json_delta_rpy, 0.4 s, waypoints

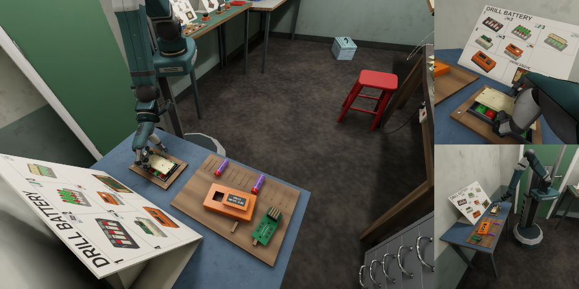R 79 -585 29, 34 -34 -88, -47 -87 16, 25, tips 17 20 107, 16 75 108, 6 45 63. Base. Camera 331 -980 522, -8 69 -72, 100 3 -8

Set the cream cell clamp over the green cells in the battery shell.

{"arm": {"position": {"x": 0.0, "y": -0.2, "z": -6.0}, "grip": 0.11, "thumb": {"thumb_x": -1.0, "thumb_y": 4.0, "thumb_z": -1.0}, "index": {"index_x": 1.0, "index_y": -4.5, "index_z": -1.3}, "middle": {"middle_x": 0.0, "middle_y": 0.1, "middle_z": 0.0}}, "base": {"forward": 0.2, "left": 0.0, "turn_left": 0.0}}
